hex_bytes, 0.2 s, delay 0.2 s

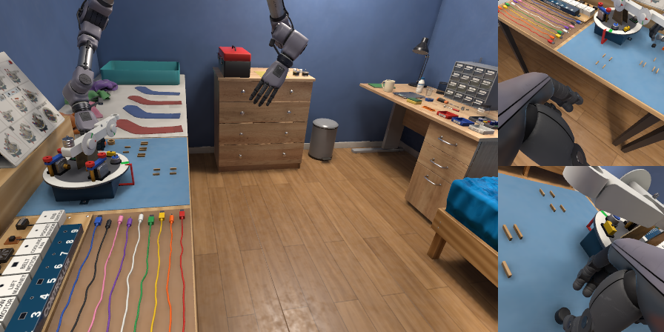R -565 515 1098, 2 100 -2, 65 -3 -76, 32, tips 15 23 124, 23 70 125, 5 70 125, -11 40 67, -27 37 60. L 58 300 1216, -36 81 47, 40 -32 86, 96, tips 15 12 123, 26 -105 124, 5 -106 125, -16 -106 122, -40 -102 103. Base. Camera 568, 2 46 89, 100 -5 0

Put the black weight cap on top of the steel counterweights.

7F67F0868800800800AA5800800800800800800800800800800800800800800800800800800800800800000800800800800800800800800800800800800800800800800800800
